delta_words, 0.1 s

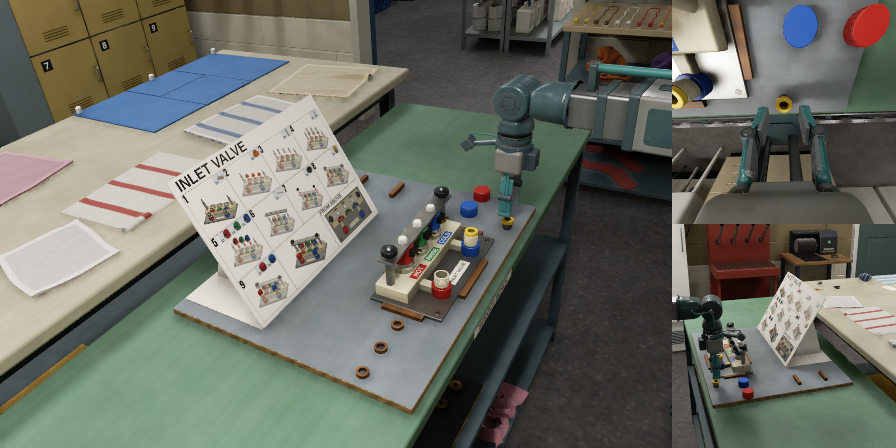R 297 634 1008, 0 100 0, 53 0 85, 39. Camera 709, -5 54 84, 100 9 0

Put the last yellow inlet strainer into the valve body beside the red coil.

R down 16
